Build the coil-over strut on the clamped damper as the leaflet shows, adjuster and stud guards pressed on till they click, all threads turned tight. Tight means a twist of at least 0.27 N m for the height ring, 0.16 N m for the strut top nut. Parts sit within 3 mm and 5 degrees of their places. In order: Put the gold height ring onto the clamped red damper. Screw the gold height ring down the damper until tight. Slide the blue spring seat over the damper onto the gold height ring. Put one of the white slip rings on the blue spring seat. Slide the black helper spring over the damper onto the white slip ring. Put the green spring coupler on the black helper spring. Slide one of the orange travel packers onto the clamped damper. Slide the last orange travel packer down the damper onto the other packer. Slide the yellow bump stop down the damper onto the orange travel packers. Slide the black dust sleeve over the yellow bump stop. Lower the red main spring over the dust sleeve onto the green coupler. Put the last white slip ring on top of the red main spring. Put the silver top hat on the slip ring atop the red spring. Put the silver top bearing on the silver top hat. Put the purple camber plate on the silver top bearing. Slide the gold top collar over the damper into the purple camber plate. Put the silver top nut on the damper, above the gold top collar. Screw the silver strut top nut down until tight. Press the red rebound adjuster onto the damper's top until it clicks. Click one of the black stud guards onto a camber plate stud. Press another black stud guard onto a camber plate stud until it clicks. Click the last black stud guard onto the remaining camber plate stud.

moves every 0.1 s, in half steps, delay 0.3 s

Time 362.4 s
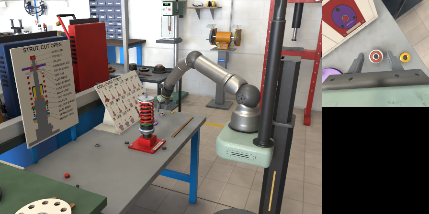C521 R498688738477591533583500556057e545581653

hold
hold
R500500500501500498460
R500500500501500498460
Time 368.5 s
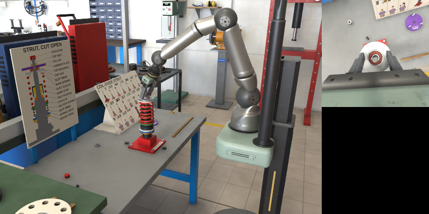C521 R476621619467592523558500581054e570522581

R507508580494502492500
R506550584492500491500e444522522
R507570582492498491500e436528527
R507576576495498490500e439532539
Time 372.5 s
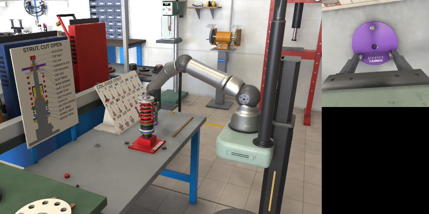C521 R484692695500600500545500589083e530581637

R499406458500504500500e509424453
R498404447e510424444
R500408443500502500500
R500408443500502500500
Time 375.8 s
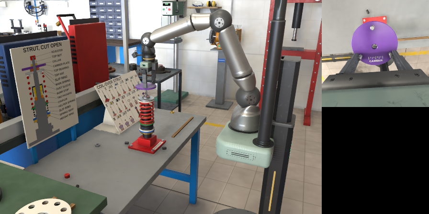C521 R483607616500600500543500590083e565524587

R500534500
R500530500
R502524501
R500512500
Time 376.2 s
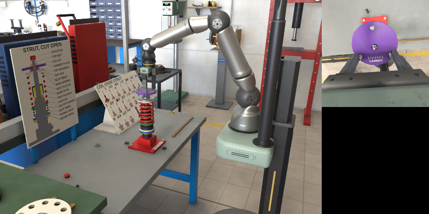C521 R483614616500600500543500590083e563525586

hold
hold
R500500500501500498513
hold
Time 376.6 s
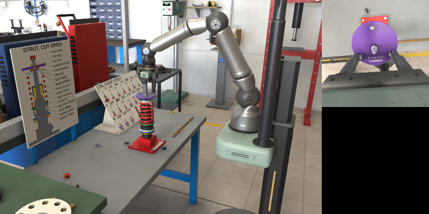C521 R483619616500600500543500590083e561526586

hold
hold
R500496500
R501470503
R503444509
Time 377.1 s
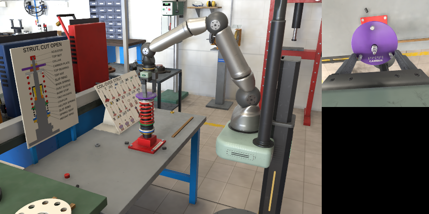C521 R483619616501600500543500590096e561526586

R510438539501502503500
R518450573503504505500
R524472592503506505500
R527494597503506505500
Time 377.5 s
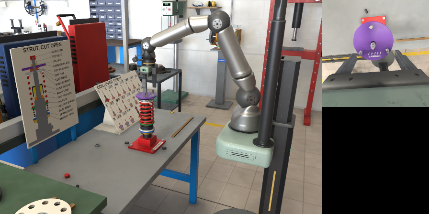C521 R484609619500600501544500590096e564524587

R527518597503506505500
R525536597503504505460
R523546592503504505460
R523552590503504505468
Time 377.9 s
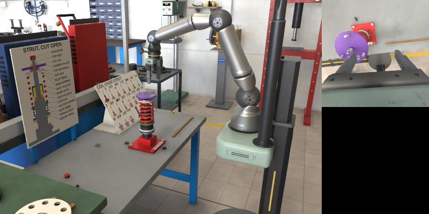C521 R490607641496600502548500588096e566524593

R524554588503502503500
R523558585503500503500
R523560583504500506500
R523562583504500506500
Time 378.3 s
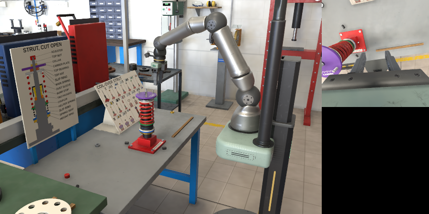C521 R494617659493600504550500587046e562526599

R521562583503500505500
R519562582503498505500
R522562581504498506500
R524562581504498506500e483540558
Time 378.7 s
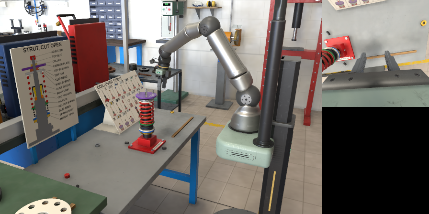C521 R499632680489599506549500587046e556534612

R521562583503498505500
R521562583503498505500
R523562583503496505500
R522562581504496506500
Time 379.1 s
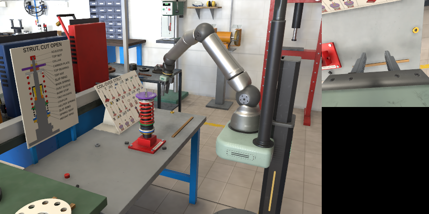C521 R504646698485599508548500588046e552543626

R522562581504496506500
R520560580503494505500
R521562583503494505500
R521562583504494506500
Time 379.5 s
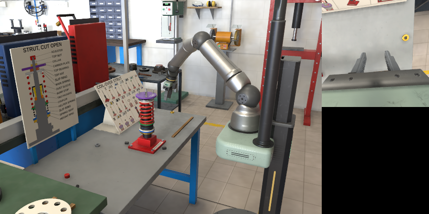C521 R509660717482598509545500589046e552555642

R522560581504494506500
R519558576503494505500
R515550564501496504500
R513538551503496505500
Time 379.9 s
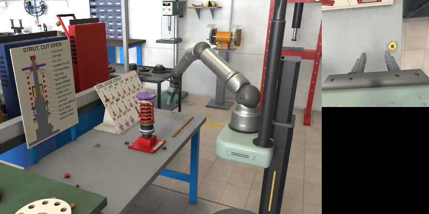C521 R513672733478597510541500591046e555567653

R506518527
R501506509
hold
hold
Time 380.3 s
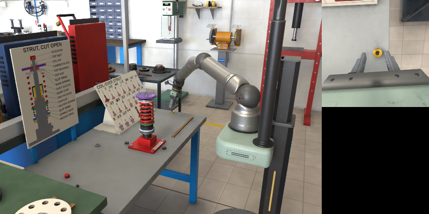C521 R517682746475596510538500593046e560585665

R500498500
hold
R500498500
R499498502
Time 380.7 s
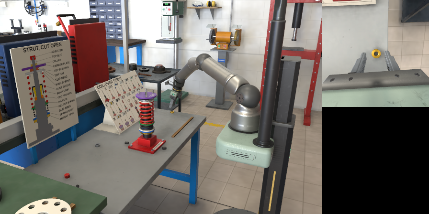C521 R517682746474596511538500593046e560585665

hold
R500500500
hold
hold
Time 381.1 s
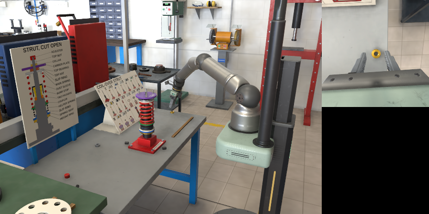C521 R516682747474596511538500593046e560585665

R499526502
R499550502
R499552502
R500536500
R502522501
R500512500
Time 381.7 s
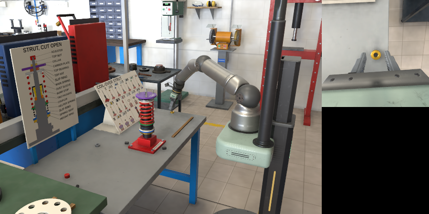C521 R516688747475596511538500593046e560589666

hold
hold
R500500500500500500460
R502500501500500500460
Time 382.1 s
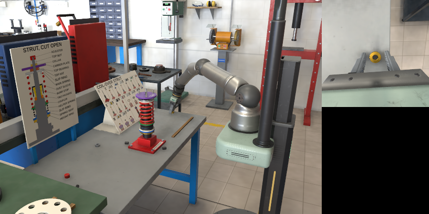C521 R516693747474596511538500593046e560593667

R502500501500500500465
hold
R498496499
R499474497
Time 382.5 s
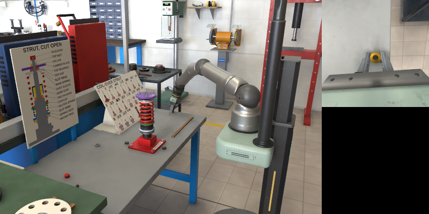C521 R516693747474596511538500593027e560593667

R499450491
R491434470500504500500e484430472
R481430448498506499500
R477432429498506499500
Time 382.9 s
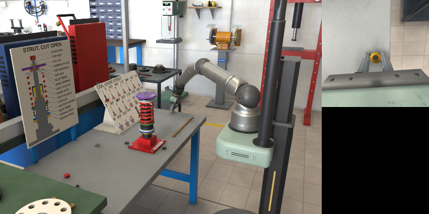C521 R516689746474596511538500593027e560588665

R477438421
R473440415501504498500
R473440415
R473440415498504499500
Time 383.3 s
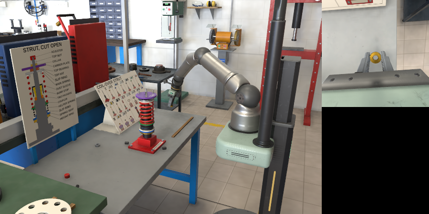C521 R512674734474596512542500591027e556568654

R473442415
R473442415
R473442415498502499500
R473442415
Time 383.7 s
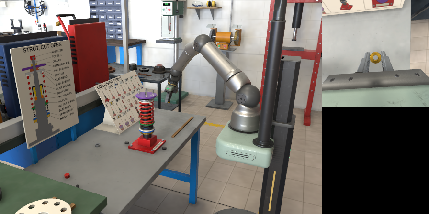C521 R507661715475596513544500590027e554551639

R473442415
R472442417
R472442417
R473442415e511462428
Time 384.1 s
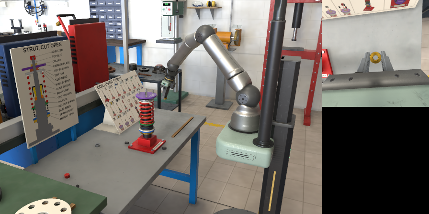C521 R501648696475596512545500589027e556539624

R473442415e515466429
R471442415501498498500
R472442417
R473440415500496500500
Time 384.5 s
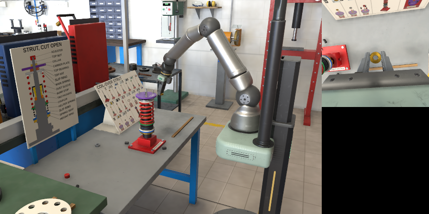C521 R496636679475596512545500589027e558532612

R473442415
R473442415498498499500
R473442415498496499500
R471446415500494500500
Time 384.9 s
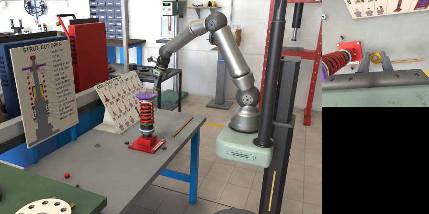C521 R490623660475596513544500590027e564526599

R470452410500494500500
R471464408500494500500
R474478413500494500500
R476494427
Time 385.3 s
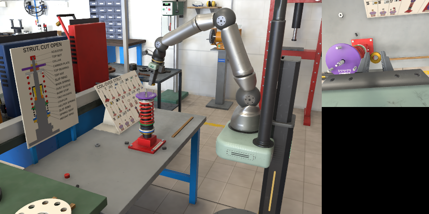C521 R483609638475596511541500591027e572521590

R482504446
R490504472
hold
hold
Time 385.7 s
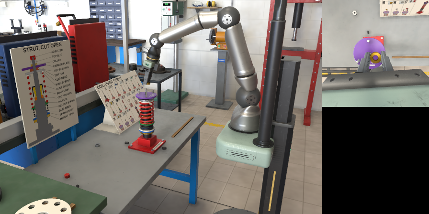C521 R477605621475596511538499593027e573521586

hold
hold
hold
R500502500
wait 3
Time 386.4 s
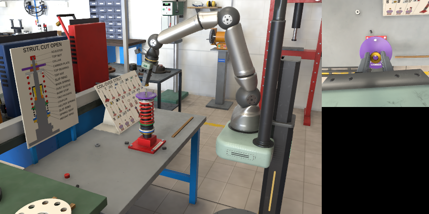C521 R477606619475596511538500593027e573521586

R500516500
R499532502
R497532501
R500524500
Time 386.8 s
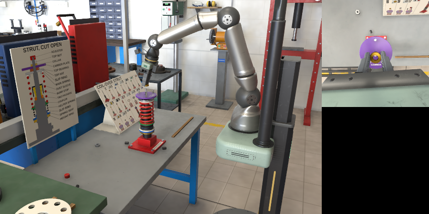C521 R477606619475596511538500593027e573521586

R501522498
R500526500
R500526500
R502522501
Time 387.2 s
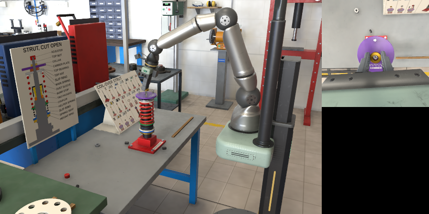C521 R477613619475596511538500593027e570522586

R500514500
hold
hold
R500500500500500500513
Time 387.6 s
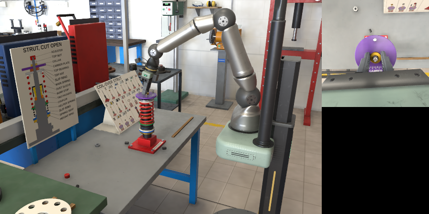C521 R477618619475596511538500593027e569522586

hold
hold
hold
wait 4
R502498501
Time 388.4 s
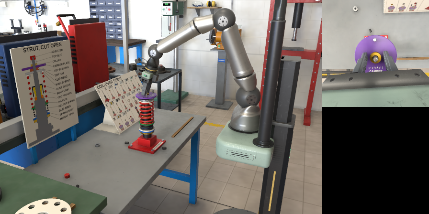C521 R477618619475596511538500593040e569522586

R509484497
R517466493
R522456490
R525456489
R522462490
R515468492
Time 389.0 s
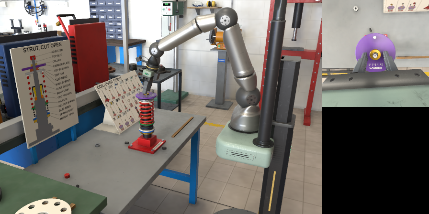C521 R479614618475596511538500593040e572521586

R508484496
R503496499
hold
hold
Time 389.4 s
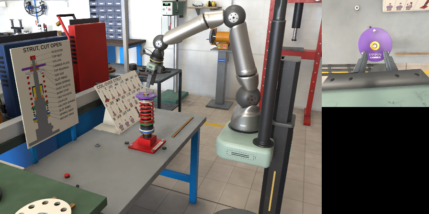C521 R483605616474596511538500593040e580519585

B500501500
B500506500
B500516500
B500527500
R499500497 B500538499
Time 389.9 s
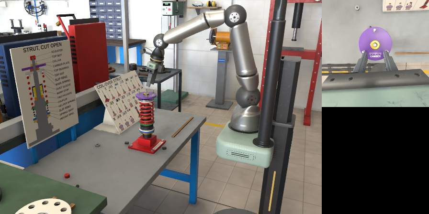C521 R483605616475596511538500593040e580519584

B499546499
B499553499
B500559499
B500563499
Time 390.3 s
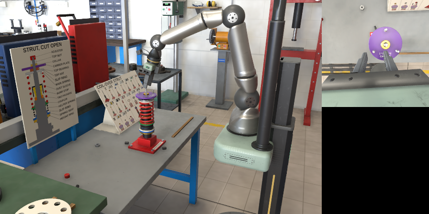C521 R478605604475596510538500593040e573519570

B500564500
B499564500
B499562499
B500558499
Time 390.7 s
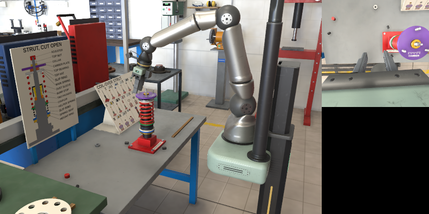C521 R466605580475596511538500592040e561519546

B499551499
B499544499
B500535499
B500525500
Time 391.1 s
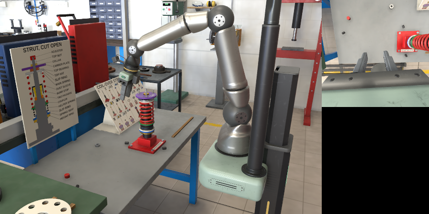C521 R455605558475596511538500592040e552519527

B500514500
hold
hold
hold
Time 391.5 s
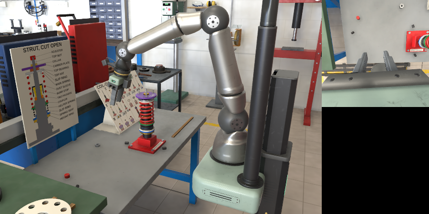C521 R449605544475596511538500592040e545519513

hold
hold
hold
R490520518
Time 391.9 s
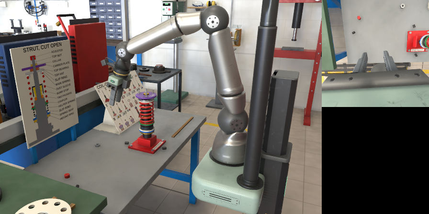C521 R448605543475596511539500592040e545519512

R479540539501498503500
R468554553501496503500
R466560558501496503500
R462568563501496504500
R464568566501496504503
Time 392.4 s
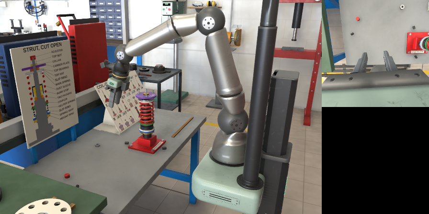C521 R446610547474596511538500593040e540520512

R464566564503496505500
R462566563503494505500
R464566564501494504500
R464568566501494504500
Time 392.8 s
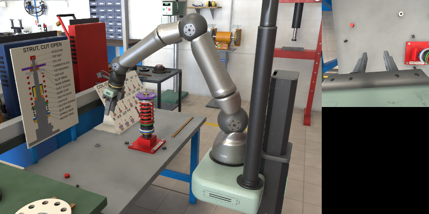C521 R438624561472595511535500594043e526526518

R462568563501492504500
R462566563501492504500
R462566565503494505500
R462566563503492505500
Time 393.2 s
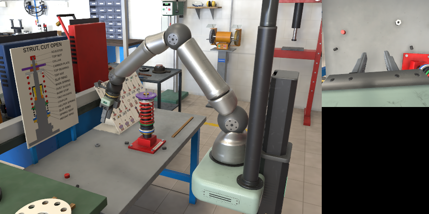C521 R428641577468594510530500595043e510538532

R462566563501492504500
R462566563501492504500
R462568563501492504500
R462566563503492505500
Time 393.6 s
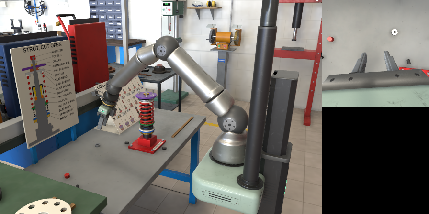C521 R420656591465593509524500597043e502553546

R463564562503490505500
R464562558501490504500
R469552551501492504500
R477540539
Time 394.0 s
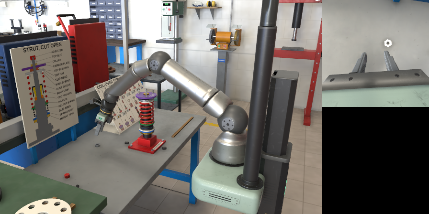C521 R413669604462592507519500598043e497566555

R487520519501498503500
hold
hold
hold
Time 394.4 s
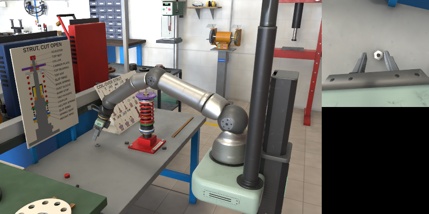C521 R406682615460592505513500599043e494586565

R501526503
R503550503
R504552501
R502534501
